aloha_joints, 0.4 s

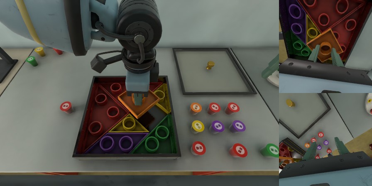R joints 140 70 -88 117 -75 104 -105, 427 -349 179, 0 0 -100, -43 -90 0, 60. L joints 143 13 -104 106 -73 76 -5, 430 2 100, 1 0 -100, 100 -5 1, 39. Torso joints 329. Base. Head 0 55. Camera 211 0 419, 58 0 -82, 0 -100 0
[2.503, 0.234, -1.822, 1.851, -1.271, 1.328, -0.085, 0.35, 2.446, 1.222, -1.534, 2.048, -1.315, 1.810, -1.839, 0.54, 0.329, 0.000, 0.000, 0.000, 0.002, 0.958]

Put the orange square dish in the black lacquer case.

[2.492, 0.141, -1.814, 1.836, -1.277, 1.305, 0.048, 0.26, 2.446, 1.222, -1.534, 2.048, -1.315, 1.809, -1.839, 0.54, 0.329, 0.000, 0.000, 0.000, 0.000, 0.956]
